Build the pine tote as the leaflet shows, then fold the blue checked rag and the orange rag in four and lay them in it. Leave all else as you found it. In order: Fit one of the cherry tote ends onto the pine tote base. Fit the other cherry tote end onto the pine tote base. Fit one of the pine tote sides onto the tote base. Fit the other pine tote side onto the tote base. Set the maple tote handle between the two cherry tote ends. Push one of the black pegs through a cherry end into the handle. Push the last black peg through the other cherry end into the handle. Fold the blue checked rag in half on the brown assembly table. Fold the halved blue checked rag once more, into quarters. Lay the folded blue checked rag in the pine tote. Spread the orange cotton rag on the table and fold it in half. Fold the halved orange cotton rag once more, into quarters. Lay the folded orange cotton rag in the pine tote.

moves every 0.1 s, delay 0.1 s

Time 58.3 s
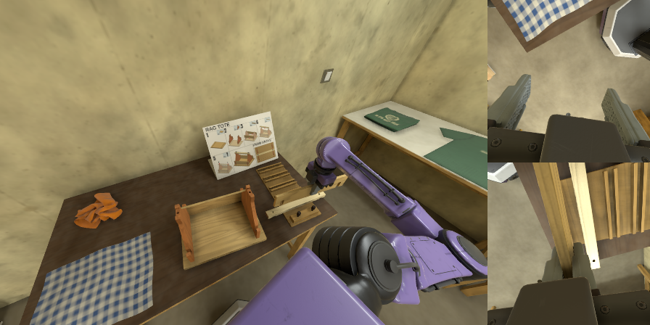C544 R566640346500600502467498594014e612606279 L377616222500600500598500480094e395584144 E462544

R440489480
R432495492
R435499496
R442500496
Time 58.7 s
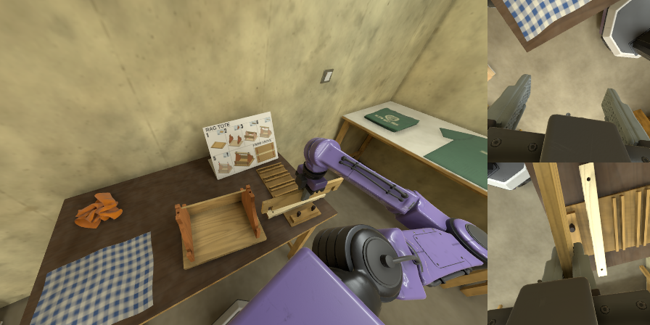C544 R548635338501600500467500595014e613597291 L377616222500600500598500480094e396584144 E462544

R451500494e485486547
R455500492e483488543
R457500490
R458500488
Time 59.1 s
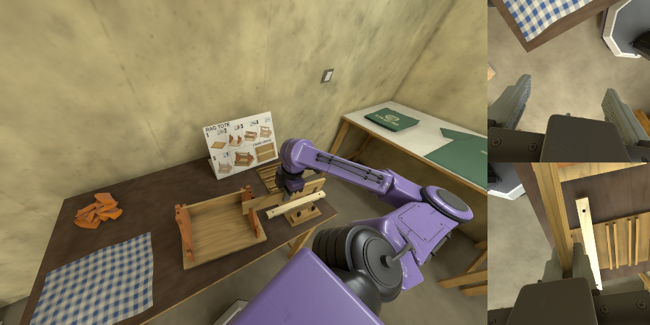C544 R533635336501600500467500594014e608592305 L377616222500600500598500480094e396584144 E462544

R458500487499500501500
R458500485
R460500483
R461500480
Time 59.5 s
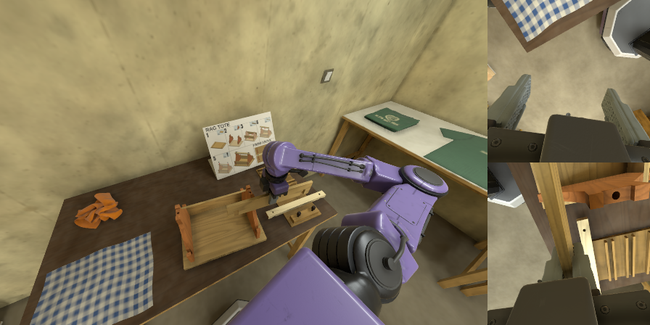C544 R520635333501600500468500595014e601585317 L377616222500600500598500480094e396584144 E462544

R463500479
R463500477
R459501471
R453501464
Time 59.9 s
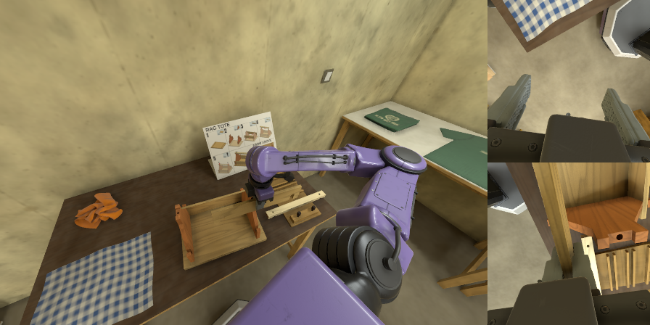C544 R509635327500600500468500595014e591578327 L377616222500600500598500480094e396584144 E462544

R447502461e436470537
R444504463
R446512469
R452521476
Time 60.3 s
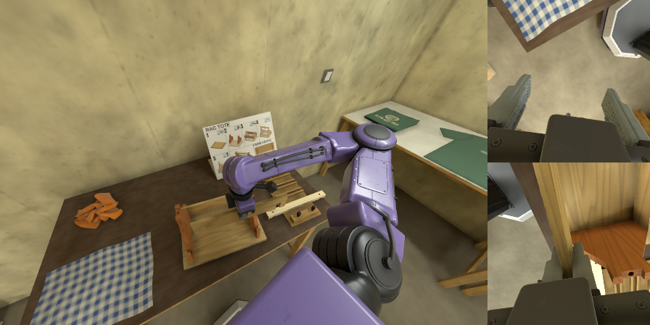C544 R495635318501600501468500595014e576571336 L377616222500600500598500480094e396584144 E462544

R463530483
R474536489e461510511
R485538493e474517508
R493538495
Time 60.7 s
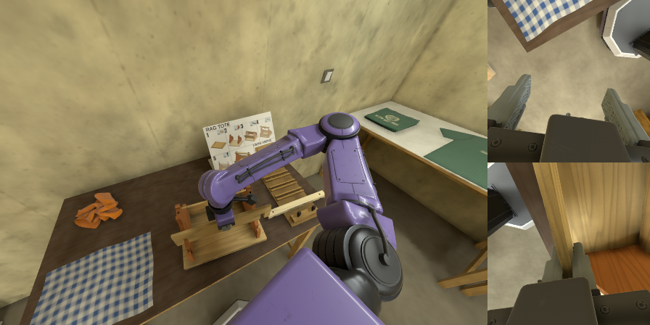C544 R481644312500600500467500595014e556570342 L377616222500600500598500480094e396584144 E462544

R497534497
R500530497
R500520498
R500511498
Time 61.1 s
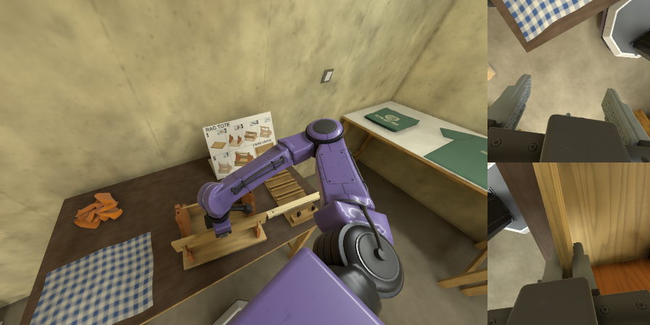C544 R480655311500600500467500595014e553574343 L377616222500600500598500480094e396584144 E462544

hold
hold
hold
R501507500
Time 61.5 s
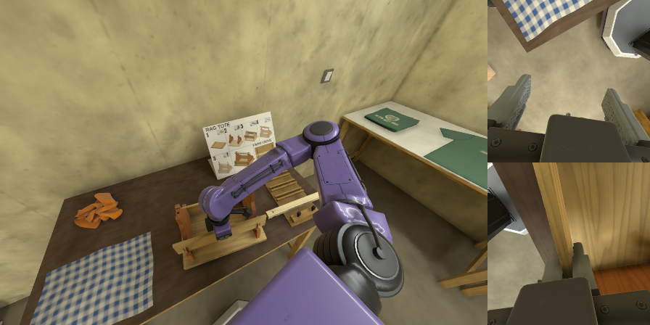C544 R480657311500600500467500594014e552575343 L377616222500600500598500480094e396584144 E462544

R502513500
R502521499
R502524499e495514501
R501524498e494515501
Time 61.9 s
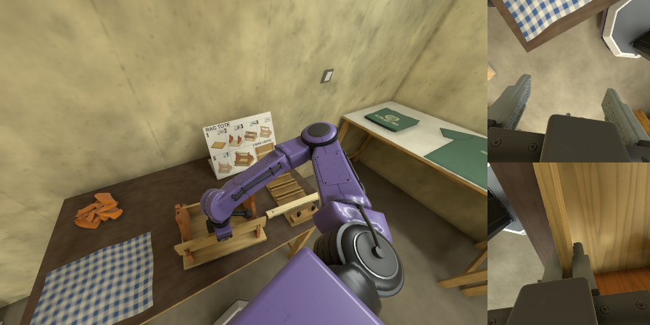C544 R480661311500600499467501594014e552576344 L377616222500600500598500480094e396584144 E462544

R501521499
R500516500
R500511501
R499506502
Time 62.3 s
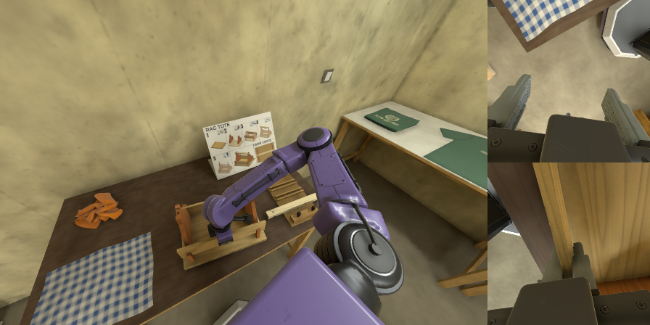C544 R480668310500600499467501594014e550580344 L377616222500600500598500480094e396584144 E462544

R499504503
R499505504
R499505505
R499505504
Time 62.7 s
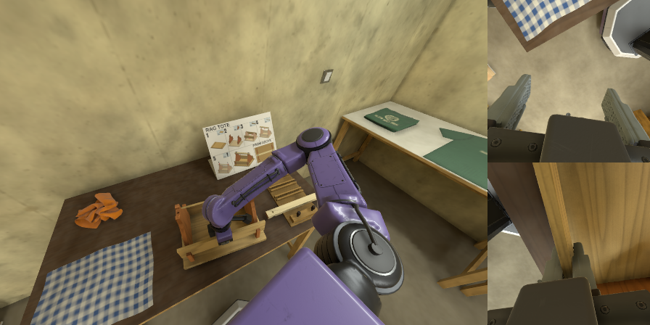C544 R480668311500600499467501594014e550581345 L377616223500600500598500480094e396584145 E462544

R500505502
R501505499
R502502497500500500500
R502502498
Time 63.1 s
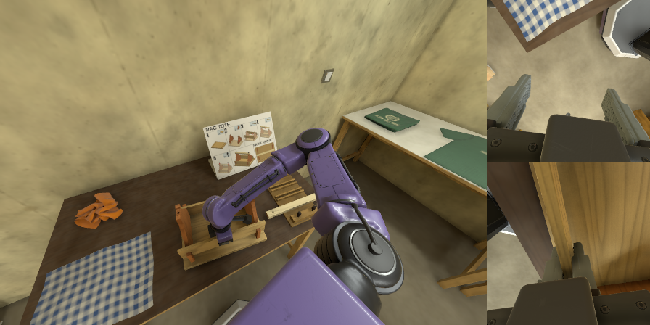C544 R480669311500600500467500594014e550581344 L377616222500600500598500480094e396584144 E462544

R501503499
hold
hold
hold
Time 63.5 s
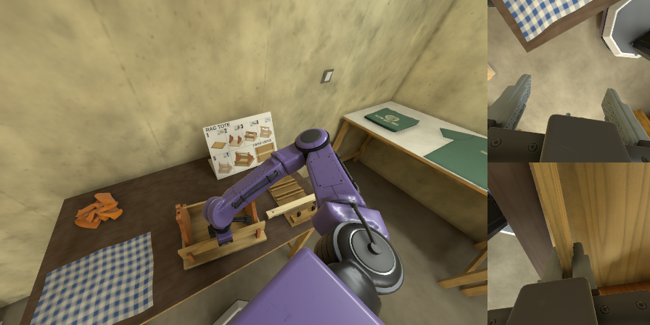C544 R480670311500600500467500594014e550581344 L377616222500600500598500480094e396584144 E462544

hold
R501505500
R501510500
R501515500
R501517499
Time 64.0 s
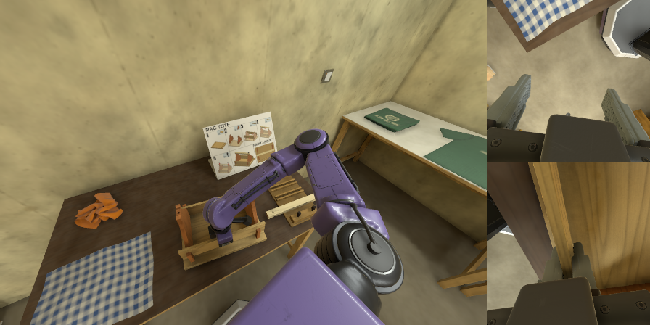C544 R480673311500600499467500594014e549582344 L377616222500600500598500480094e396584144 E462544

R501516499e496511500
R501513500
R501508500
hold
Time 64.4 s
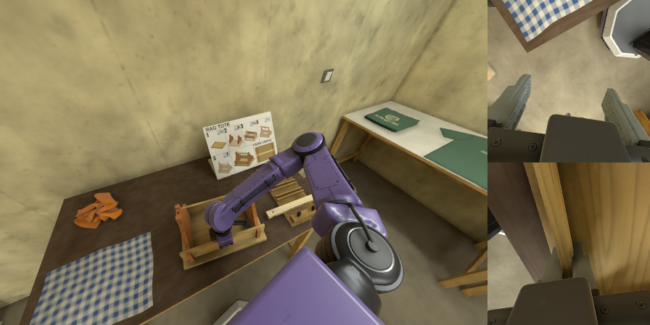C544 R480676311500600499467500594014e548585344 L377615222500600500598500480094e396584144 E462544

hold
hold
hold
R501502500500500499526
R501501500
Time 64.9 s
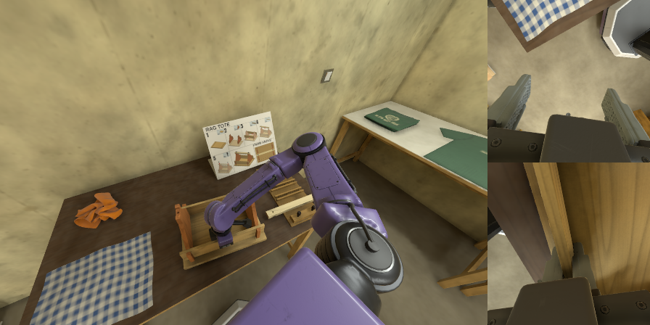C544 R480676311500600499467500594016e548585344 L377615222500600500598500480094e396584144 E462544

R500499500
R500496500
R500490500
R500482500
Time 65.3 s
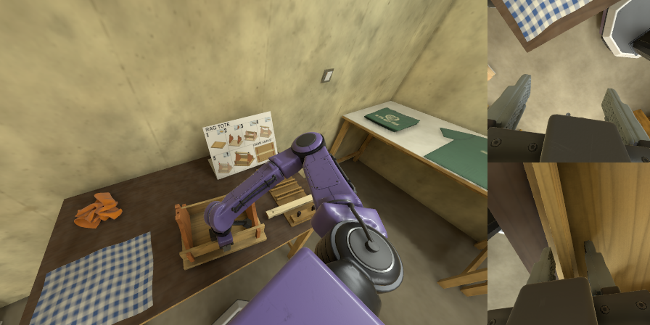C544 R480676311501600500467501594040e548584344 L377615222500600500598500480094e396584144 E462544

R503470503
R506460507500500500518e520479498
R513450515e534477495
R519444522e544479491
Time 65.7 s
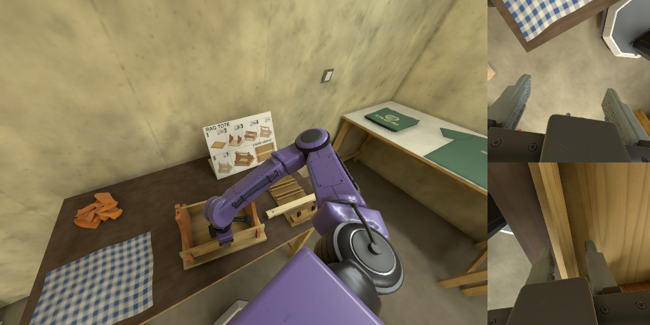C544 R481667312500600500467501594058e553579344 L377616222500600500598500480094e396584144 E462544

R525441528
R528440531500499500500
R531441533
R534443533
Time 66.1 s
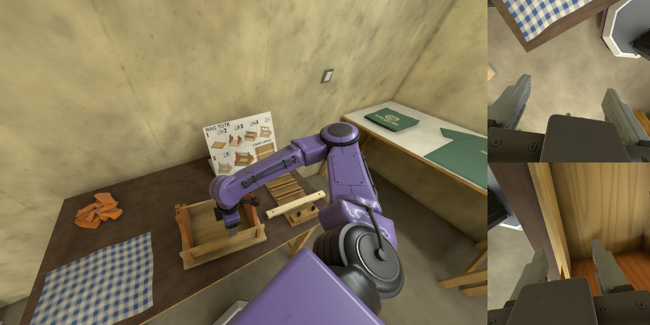C544 R487651319500600500467500594058e566574341 L377616222500600500598500480094e396584144 E462544

R540449534
R547458535500499499500
R555474535
R561491535
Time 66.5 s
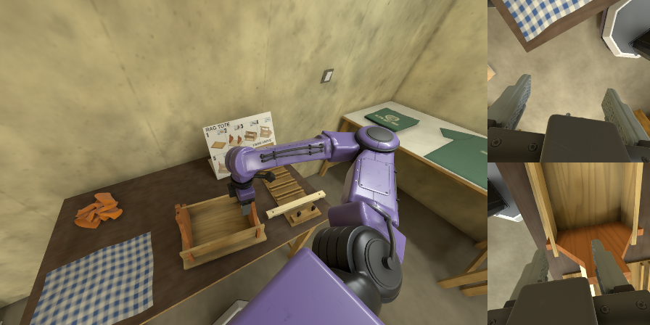C544 R501633331499600500466500594058e587575330 L377616222500600500598500480094e396584144 E462544

R563509532
R563523530
R561533527e537533453
R559539525
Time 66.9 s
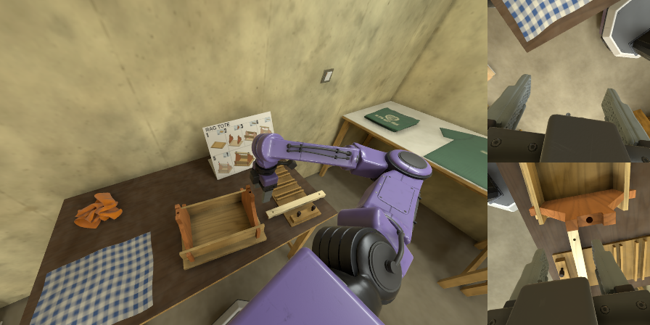C544 R520635341499600499466500594058e602587316 L377616222500600500598500480094e396584144 E462544

R558544523
R557547522501499499500
R555549521
R554550520
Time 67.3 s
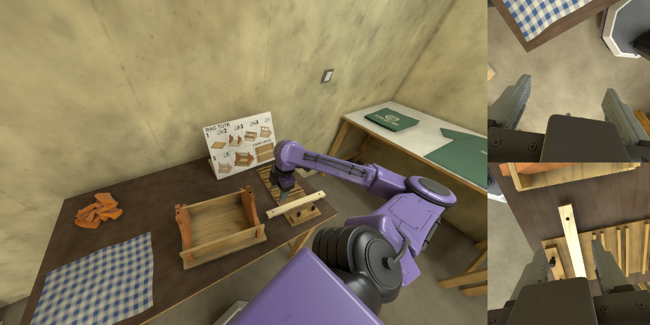C544 R537648349499600499465500594058e609595302 L377616222500600500598500480094e396584144 E462544

R551550520
R549550519500499499500
R546547517e503515482
R542543515
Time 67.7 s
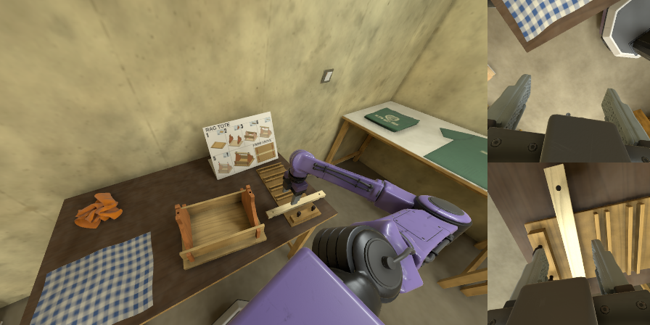C544 R552664355499600499464501593058e611599295 L377616222500600500598500480094e396584144 E462544

R534534512
R525525509
R515515506
hold
